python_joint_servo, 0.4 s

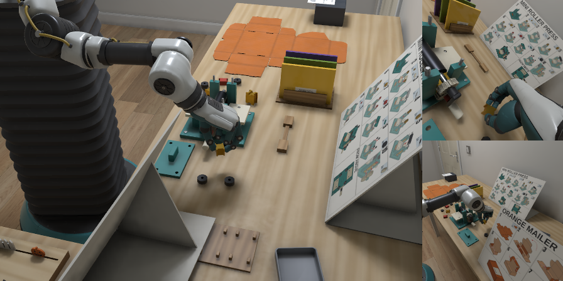R joints 27 37 63 46 -61 -24, 534 -523 70, 0 -2 -100, 100 9 0, 14, tips 14 31 124, 24 60 125, 6 60 125, -10 42 56, -22 42 51. Torso joints 428. Base. Camera 521 -1348 720, -1 79 -61, 100 0 -1
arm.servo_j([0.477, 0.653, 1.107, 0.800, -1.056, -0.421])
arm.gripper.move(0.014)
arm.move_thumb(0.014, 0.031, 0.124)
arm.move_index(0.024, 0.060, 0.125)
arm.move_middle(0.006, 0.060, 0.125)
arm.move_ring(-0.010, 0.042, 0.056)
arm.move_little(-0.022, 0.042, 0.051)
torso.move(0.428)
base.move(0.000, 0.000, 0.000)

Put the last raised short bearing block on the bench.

arm.servo_j([0.543, 0.597, 0.874, 0.789, -0.918, -0.472])
arm.gripper.move(0.000)
arm.move_thumb(0.015, 0.044, 0.120)
arm.move_index(0.022, 0.051, 0.123)
arm.move_middle(0.006, 0.054, 0.122)
arm.move_ring(-0.010, 0.042, 0.057)
